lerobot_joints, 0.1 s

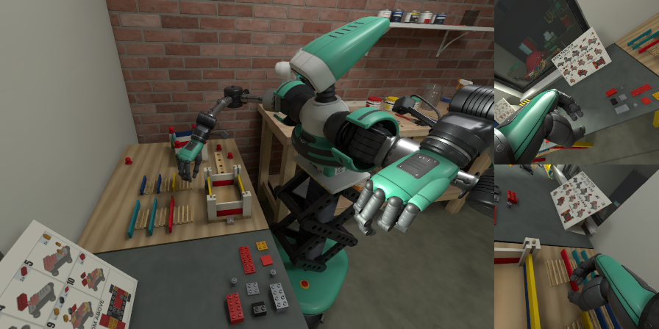R joints 96 54 -88 112 67 -50 28, 553 -99 883, 8 4 -100, 80 59 9, 17, tips 15 31 125, 24 63 126, 7 63 125, -10 40 66, -21 39 59. L joints 116 112 -62 116 101 -92 6, 336 475 1108, 0 0 -100, -100 1 0, 16, tips 15 -31 124, 24 -62 125, 6 -62 125, -10 -40 66, -22 -39 60. Torso joints 185. Base. Camera 651 649 1385, -34 -78 -52, -92 38 3
{"right_j1.pos": 95.6, "right_j2.pos": 54.3, "right_j3.pos": -87.9, "right_j4.pos": 111.7, "right_j5.pos": 66.6, "right_j6.pos": -50.1, "right_j7.pos": 28.0, "right_grip.pos": 17, "right_thumb_x.pos": 15.0, "right_thumb_y.pos": 30.9, "right_thumb_z.pos": 124.6, "right_index_x.pos": 24.0, "right_index_y.pos": 62.6, "right_index_z.pos": 125.7, "right_middle_x.pos": 6.7, "right_middle_y.pos": 62.6, "right_middle_z.pos": 125.5, "right_ring_x.pos": -9.5, "right_ring_y.pos": 40.0, "right_ring_z.pos": 65.9, "right_little_x.pos": -21.5, "right_little_y.pos": 38.5, "right_little_z.pos": 58.9, "left_j1.pos": 115.7, "left_j2.pos": 112.0, "left_j3.pos": -61.6, "left_j4.pos": 116.5, "left_j5.pos": 101.1, "left_j6.pos": -92.3, "left_j7.pos": 6.1, "left_grip.pos": 16, "left_thumb_x.pos": 15.2, "left_thumb_y.pos": -31.5, "left_thumb_z.pos": 123.8, "left_index_x.pos": 24.2, "left_index_y.pos": -61.9, "left_index_z.pos": 125.2, "left_middle_x.pos": 6.1, "left_middle_y.pos": -62.3, "left_middle_z.pos": 125.0, "left_ring_x.pos": -10.1, "left_ring_y.pos": -39.7, "left_ring_z.pos": 66.2, "left_little_x.pos": -21.5, "left_little_y.pos": -38.7, "left_little_z.pos": 59.8, "t1.pos": 184.5, "forward.pos": 0.0, "left.pos": 0.0, "turn_left.pos": 0.0}

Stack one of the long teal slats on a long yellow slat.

{"right_j1.pos": 92.9, "right_j2.pos": 44.4, "right_j3.pos": -88.1, "right_j4.pos": 103.2, "right_j5.pos": 51.4, "right_j6.pos": -55.3, "right_j7.pos": 47.9, "right_grip.pos": 17, "right_thumb_x.pos": 15.0, "right_thumb_y.pos": 30.5, "right_thumb_z.pos": 124.6, "right_index_x.pos": 24.0, "right_index_y.pos": 63.1, "right_index_z.pos": 125.8, "right_middle_x.pos": 6.7, "right_middle_y.pos": 62.6, "right_middle_z.pos": 125.5, "right_ring_x.pos": -9.6, "right_ring_y.pos": 40.2, "right_ring_z.pos": 65.5, "right_little_x.pos": -21.3, "right_little_y.pos": 38.5, "right_little_z.pos": 59.0, "left_j1.pos": 115.7, "left_j2.pos": 112.1, "left_j3.pos": -61.6, "left_j4.pos": 116.4, "left_j5.pos": 101.2, "left_j6.pos": -92.2, "left_j7.pos": 6.1, "left_grip.pos": 16, "left_thumb_x.pos": 15.2, "left_thumb_y.pos": -31.4, "left_thumb_z.pos": 123.8, "left_index_x.pos": 24.2, "left_index_y.pos": -61.1, "left_index_z.pos": 125.3, "left_middle_x.pos": 6.1, "left_middle_y.pos": -62.4, "left_middle_z.pos": 125.0, "left_ring_x.pos": -10.1, "left_ring_y.pos": -39.8, "left_ring_z.pos": 65.8, "left_little_x.pos": -21.1, "left_little_y.pos": -38.7, "left_little_z.pos": 59.4, "t1.pos": 184.5, "forward.pos": 0.0, "left.pos": 0.0, "turn_left.pos": 0.0}
